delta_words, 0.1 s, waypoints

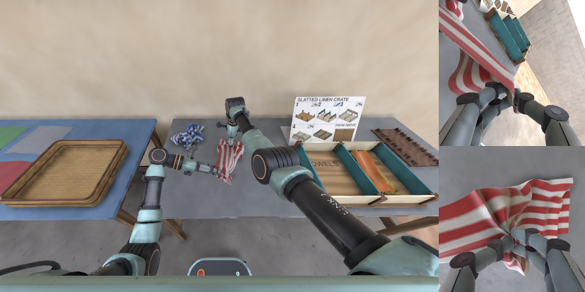R 65 578 530, 0 100 -1, 22 1 98, 0, tips 0 -7 143, 12 6 145, -12 6 145. L -7 522 327, 94 35 -3, 27 -77 -57, 0, tips 0 5 145, 12 -8 148, -12 -4 146. Base. Head 0 48. Camera 715, 0 75 67, 100 0 0

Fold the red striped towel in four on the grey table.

R right 2 down 1 away 2 tipaway 1 ccw 1t500523487i500482490m500482490 L left 1 up 2 near 2 tipaway 1t500471481i500527485m500524487 B499500500 E500498
